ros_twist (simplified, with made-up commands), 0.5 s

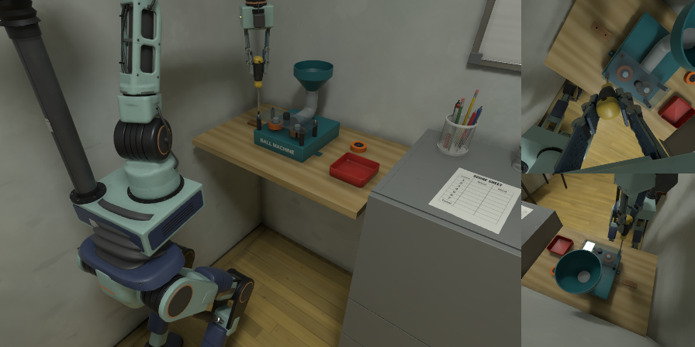R 489 -55 1090, -1 0 -100, 66 -76 0, 32. Base. Camera -452 -622 1425, 70 43 -57, 50 -86 -2

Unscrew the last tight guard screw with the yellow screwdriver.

twist: {linear: {x: 0.010, y: 0.002, z: -0.004}, angular: {x: 0.00, y: 0.00, z: 1.86}}
gripper: {position: 0.023}
cmd_vel: {linear: {x: 0.000, y: 0.000}, angular: {z: 0.000}}
